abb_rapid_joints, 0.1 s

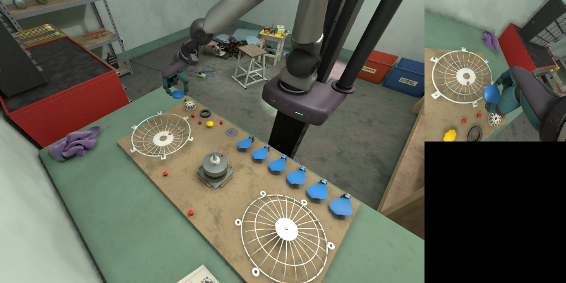R joints 4 18 -38 111 23 19 -13, 453 -291 189, 0 1 -100, 72 -69 0, 28, tips 16 13 124, 15 69 125, 6 44 63, -10 42 56, -22 42 50. Torso joints 668. Base. Camera 795 263 626, -45 -48 -76, -70 71 -3
MoveAbsJ [4.3,18.2,-38.1,110.8,23.5,18.9,-13.1], vmax, fine, tool0;
g_MoveTo 28.5;
Set_thumb [15.7,13.4,124.3];
Set_index [15.0,69.4,125.3];
Set_middle [6.2,44.5,62.9];
Set_ring [-9.7,42.4,55.8];
Set_little [-22.0,41.9,50.5];
Set_torso [667.9];
Set_base [0.0,0.0,0.0];

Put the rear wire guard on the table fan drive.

MoveAbsJ [26.6,24.0,-21.1,109.3,36.6,12.8,-31.5], vmax, fine, tool0;
g_MoveTo 13.1;
Set_thumb [16.9,32.4,121.3];
Set_index [17.9,50.9,120.6];
Set_ring [-9.8,42.5,55.7];
Set_little [-21.7,41.9,50.4];
Set_base [0.0,-0.3,0.0];
